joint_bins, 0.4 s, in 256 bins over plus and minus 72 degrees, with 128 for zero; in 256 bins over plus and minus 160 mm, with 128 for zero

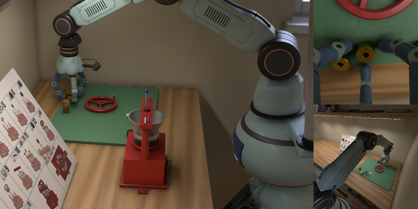R joints 11 48 65 2 59 -64, 606 -127 30, -1 0 -100, 62 79 -1, 44, tips 0 -30 146, 26 15 147, -26 15 147. Torso joints 269. Base. Camera 312 1267 692, 0 -90 -44, -100 -3 4

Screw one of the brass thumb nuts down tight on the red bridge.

128 129 128 128 128 128 65 128 132 128 124 126 128 132 125 128 128 128 128 128
